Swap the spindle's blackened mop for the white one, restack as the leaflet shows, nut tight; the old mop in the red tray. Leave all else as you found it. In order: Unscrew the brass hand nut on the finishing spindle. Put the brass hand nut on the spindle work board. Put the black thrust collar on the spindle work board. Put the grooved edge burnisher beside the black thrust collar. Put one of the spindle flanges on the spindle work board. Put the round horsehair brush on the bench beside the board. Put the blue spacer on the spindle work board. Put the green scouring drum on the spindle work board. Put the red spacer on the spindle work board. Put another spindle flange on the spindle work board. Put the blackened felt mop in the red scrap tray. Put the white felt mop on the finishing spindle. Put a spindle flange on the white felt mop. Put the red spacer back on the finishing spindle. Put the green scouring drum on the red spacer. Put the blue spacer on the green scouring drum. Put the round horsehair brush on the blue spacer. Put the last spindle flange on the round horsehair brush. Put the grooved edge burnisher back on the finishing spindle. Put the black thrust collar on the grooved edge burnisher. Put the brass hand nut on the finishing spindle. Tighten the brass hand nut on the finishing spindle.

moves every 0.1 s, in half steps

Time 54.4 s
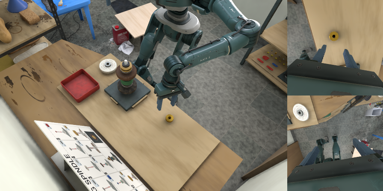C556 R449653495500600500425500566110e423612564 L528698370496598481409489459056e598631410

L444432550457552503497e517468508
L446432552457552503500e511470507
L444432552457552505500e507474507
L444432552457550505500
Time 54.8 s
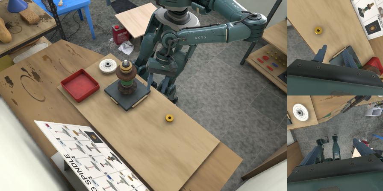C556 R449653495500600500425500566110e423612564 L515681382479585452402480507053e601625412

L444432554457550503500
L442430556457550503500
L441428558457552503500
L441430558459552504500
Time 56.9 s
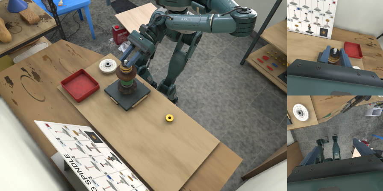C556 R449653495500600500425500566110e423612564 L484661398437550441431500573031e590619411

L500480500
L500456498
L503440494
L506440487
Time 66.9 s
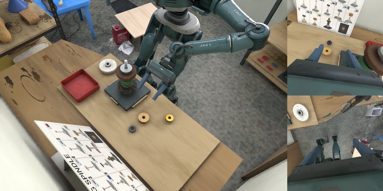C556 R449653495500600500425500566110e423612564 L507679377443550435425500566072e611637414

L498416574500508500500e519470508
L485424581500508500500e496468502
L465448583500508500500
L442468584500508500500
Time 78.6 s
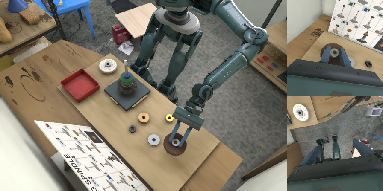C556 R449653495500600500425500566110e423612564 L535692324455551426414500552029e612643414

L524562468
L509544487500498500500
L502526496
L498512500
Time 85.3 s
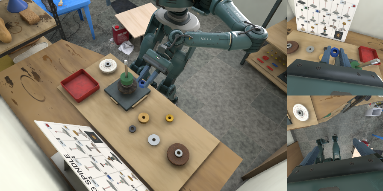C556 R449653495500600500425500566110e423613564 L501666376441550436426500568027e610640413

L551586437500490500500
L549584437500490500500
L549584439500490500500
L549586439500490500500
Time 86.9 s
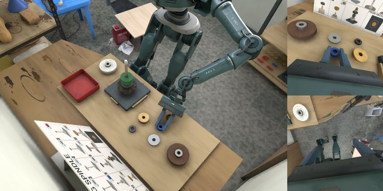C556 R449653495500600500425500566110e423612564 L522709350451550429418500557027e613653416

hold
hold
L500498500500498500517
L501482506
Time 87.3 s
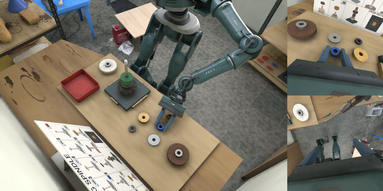C556 R449653495500600500425500566110e423612564 L522709350451550429417500556040e613653416

L502462518500500500540
L496446540500504500534
L481440562500508500500
L471442577500510500500
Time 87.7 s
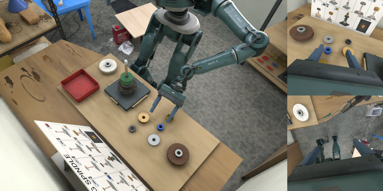C556 R449653495500600500425500566110e423612564 L521699358449550430419500559071e618649417

L467446583500510500500e504478500
L467446585500508500500e498482498
L465446585500508500500
L462452586500510500500
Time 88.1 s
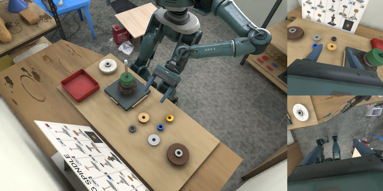C556 R449653495500600500425500566110e423612564 L513686378444550434424500565078e618646417

L459454584500512502500
L451466583500510500500
L439476582502510500500
L432490571502510500500
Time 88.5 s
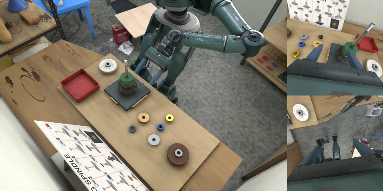C556 R449653495500600500425500566110e423612564 L501680396439550439429500570078e610646414

L431504557500510500500
L437518527
L442528500e443510488
L451532485
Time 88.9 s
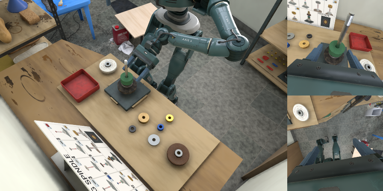C556 R449653495500600500425500566110e423612564 L488684400437550441431500573078e595648410

L462528480
L479518486
L493506493
hold
hold
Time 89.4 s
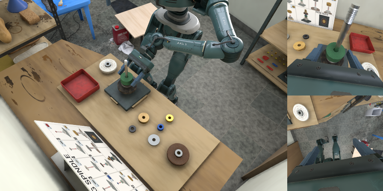C556 R449653495500600500425500566110e423612564 L484687398437550441431500573078e590650409

L500500500500500500467
hold
hold
hold
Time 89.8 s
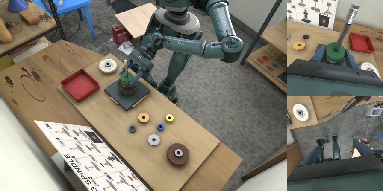C556 R449653495500600500425500566110e423612564 L484687398437550441431500573059e590650409

hold
hold
L500490500
L500466500
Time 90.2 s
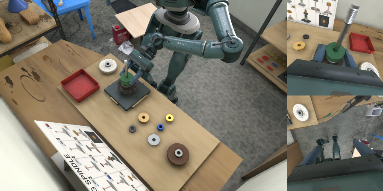C556 R449653495500600500425500566110e423612564 L484686398437550441431500573055e590650409

L500436500
L500408500
L500392500
L500386500
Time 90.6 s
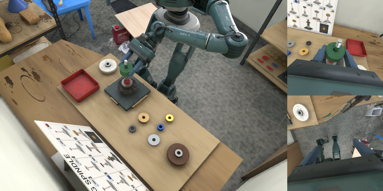C556 R449653495500600500425500566110e423612564 L484669398437550441431500573055e591642409

L500392498
L504406496
L515432488
L539464472
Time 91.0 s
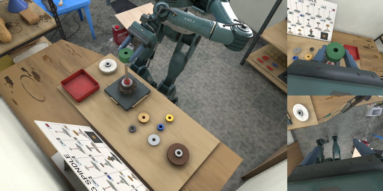C556 R449653495500600500425500566110e423612564 L485650397437550441432500573055e592634409

L557498460
L565534455500498502500
L561564456500494500500
L552588463500492500500e559528516
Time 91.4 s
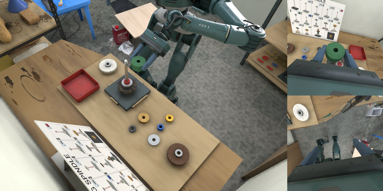C556 R449653495500600500425500566110e423612564 L498655388438550440430500572055e607637412

L543598471500492500500e542524517
L543602473500492500500
L543602473500490500500
L543602471500490500500
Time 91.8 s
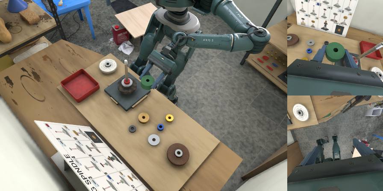C556 R449653495500600500425500566110e423612564 L508676382442550436426500567055e615643415

L541600472500492500500
L541600472500492500500
L537598476500492498500
L526588483500494498500
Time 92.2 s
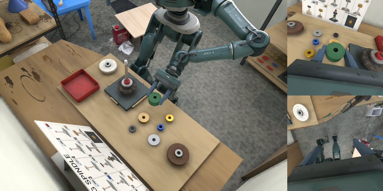C556 R449653495500600500425500566110e423612564 L516697376446550432422500562055e618649418

L515572490
L506548497
L502526500
hold
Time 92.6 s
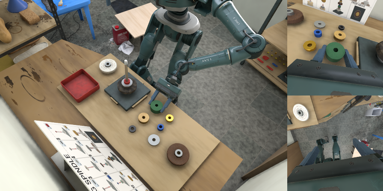C556 R449653495500600500425500566110e423612564 L518708374447550432421500561055e617653418

L500502500
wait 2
L500502500500500500510
L500502500500500500506
hold
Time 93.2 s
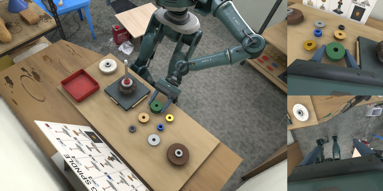C556 R449653495500600500425500566110e423612564 L518709374447550431421500561061e617653418

hold
L502492502500500500517
L504472504
L501450510500500500488
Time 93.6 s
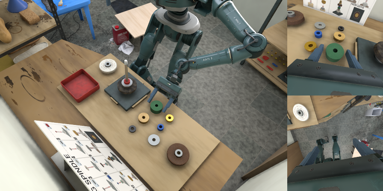C556 R449653495500600500425500566110e423612564 L518705375447550432421500561076e618652418

L489432523500502500500
L476428540500506500500
L458436556500508500500
L444450566500510500500e462494482
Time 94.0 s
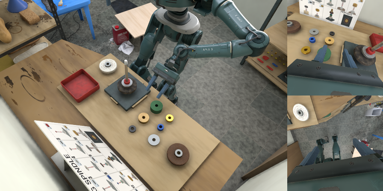C556 R449653495500600500425500566110e423612564 L512691385444550434424500565050e618649417

L436464571500512500500e450496476
L432478571500512500500
L430492567500512500500
L430500553500510502500
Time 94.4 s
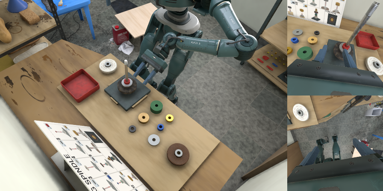C556 R449653495500600500425500566110e423612564 L497687399438550439430500571050e605650412

L433508525500506500500
L440512499500504500500
L451514485
L466512482
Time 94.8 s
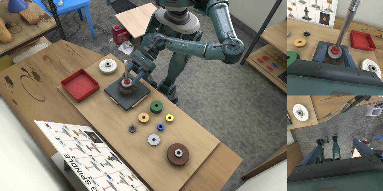C556 R449653495500600500425500566110e423612564 L486690399437550441431500573050e593653410

L483504488
hold
L500500500
hold
L500500500500500500469
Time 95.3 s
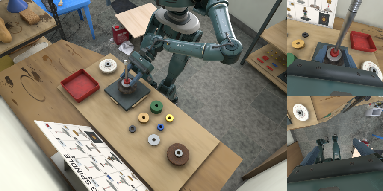C556 R449653495500600500425500566110e423612564 L484690398437550441432500573050e591653410

L500500500
hold
hold
hold
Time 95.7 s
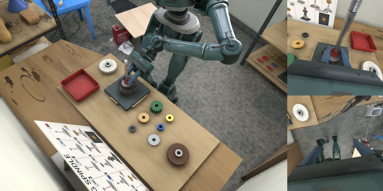C556 R449653495500600500425500566110e423612564 L484690398437550441431500573027e591653410

hold
L500490500
L500466500
L500436500
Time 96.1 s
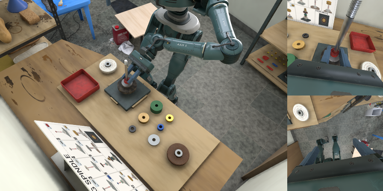C556 R449653495500600500425500566110e423612564 L484687398437550441432500573027e591652410

L500410500
L500392500e503442494
L500388498
L500390498
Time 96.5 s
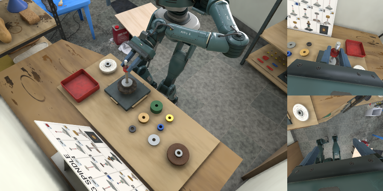C556 R449653495500600500425500566110e423612564 L484666398437550441432500573027e591641409

L500398498
L507416491
L523448474
L539486456500498500500
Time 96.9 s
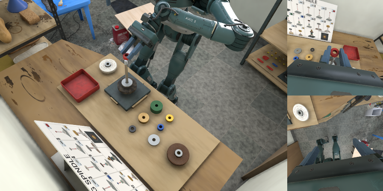C556 R449653495500600500425500566110e423612564 L487648396437550441432500573027e593634409

L555522440500496500500
L564548431500494500500
L566562431500492500500
L564568435500490500500
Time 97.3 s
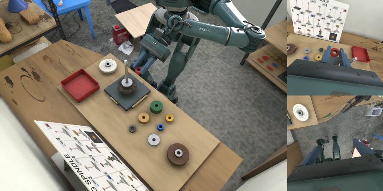C556 R449653495500600500425500566110e423612564 L499656382439550438429500570027e607638412

L562572434500488500500
L562572434500488500500
L562572434500490500500
L562572434500490500500
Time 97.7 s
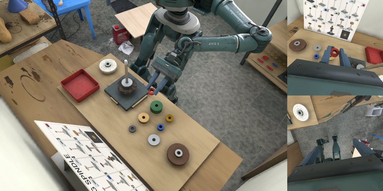C556 R449653495500600500425500566110e423612564 L512672368445550434423500564027e617643417

L562572434500490500500
L561572436500488500500
L561572436500488500500
L561570436500490500500
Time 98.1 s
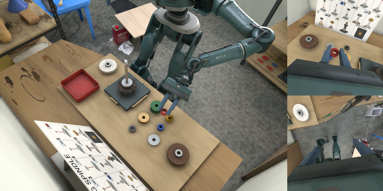C556 R449653495500600500425500566110e423612564 L525687354450550429418500558027e622646420

L561570436500490500500
L554572444500490500500
L541572458
L525564475500496500500e487516494
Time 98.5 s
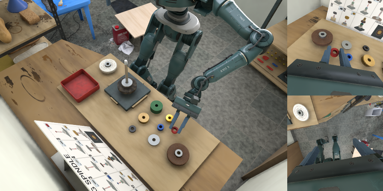C556 R449653495500600500425500566110e423612564 L537703342454550427415499553027e622649420

L511544489e489510495
L502526498
hold
L500502500
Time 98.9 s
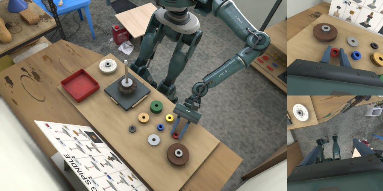C556 R449653495500600500425500566110e423612564 L538709341455550426414500552027e621651419

hold
hold
L500502500500500498510
L500502500500500500506
L500500500500500500500
